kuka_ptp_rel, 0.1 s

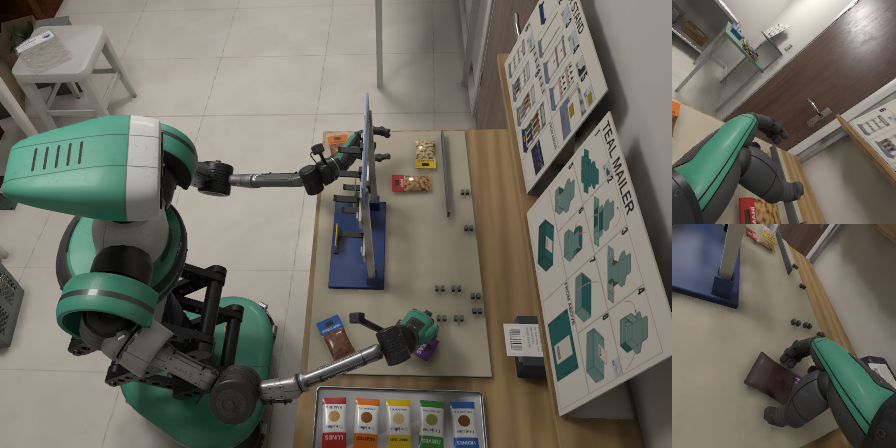R joints 74 25 -42 60 73 -73 -39, 683 -139 825, 0 2 -100, 53 84 2, 67, tips 15 5 124, 24 88 125, 6 88 125, -10 41 66, -21 39 59. L joints 19 27 -9 114 133 60 -27, 624 364 939, 100 1 0, 1 -100 -2, 65, tips 15 -6 124, 24 -86 125, 6 -87 125, -10 -41 66, -21 -39 59. Torso joints 167. Base. Camera 627 -689 2079, -9 57 -82, 100 5 -7

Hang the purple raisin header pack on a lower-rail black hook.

L: GRIP(65.2)
